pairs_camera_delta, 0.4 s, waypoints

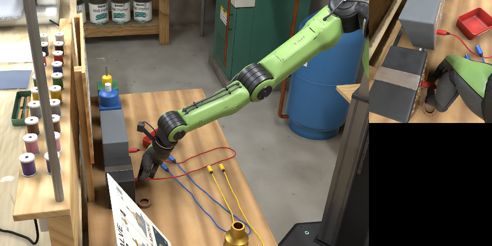R -137 180 1408, -39 92 -4, -13 -1 99, 1, tips 16 35 106, 18 57 108, 6 45 63, -10 44 56. Base. Camera 949, 2 -84 -53

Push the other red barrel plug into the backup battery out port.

position x=-3 y=-1 z=-3 rotation rx=-0.1 ry=+0.0 rz=+0.0 grip=-1 thumb thumb_x=+4 thumb_y=+17 thumb_z=-10 index index_x=+4 index_y=-18 index_z=-11 middle middle_x=+0 middle_y=+0 middle_z=+0 ring ring_x=+0 ring_y=-1 ring_z=+0 | base forward=+0 left=+0 turn_left=+0.0
